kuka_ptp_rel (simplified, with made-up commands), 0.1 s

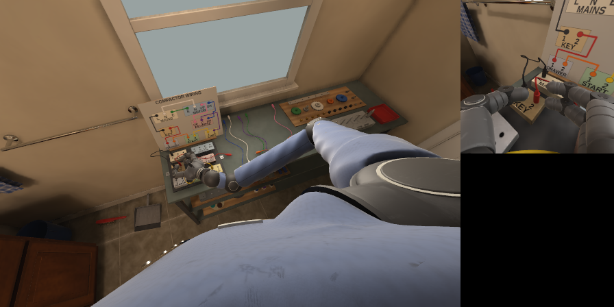R joints 46 34 -110 115 45 -42 131, 620 91 932, 74 53 -41, 58 -81 0, 28, tips 0 -26 158, 15 25 160, -15 24 160. Torso joints 932. Base. Head -19 58. Camera 121 -28 1733, 49 -17 -85, -33 -94 0

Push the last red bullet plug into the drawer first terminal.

PTP_REL {A1 1.04, A2 1.46, A3 -0.27, A4 1.94, A5 -1.22, A6 -0.45, A7 0.24}
GRIP(27.9)
